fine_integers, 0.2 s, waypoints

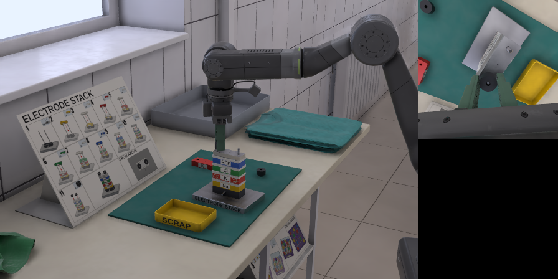R 649 -94 159, 0 -1 -100, -22 98 -1, 26. Camera 446 1399 739, 14 -92 -35, -99 -15 0
64853,-9365,15853,-3428,31211,-83,2622

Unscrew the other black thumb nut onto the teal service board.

64854,-9387,15779,-3429,31218,-48,2041
